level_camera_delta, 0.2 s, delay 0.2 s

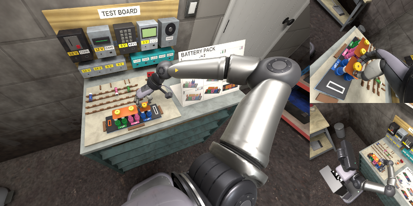R -52 438 333, 1 100 0, -98 1 -17, 25, tips 11 21 104, 20 58 105, 5 58 105, -9 36 48. Base. Head -25 52. Camera 1384, 0 79 61, 100 0 0

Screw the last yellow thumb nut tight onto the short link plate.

R499499500499383501502t501499500i500500500m500502500r500498506 B500500500
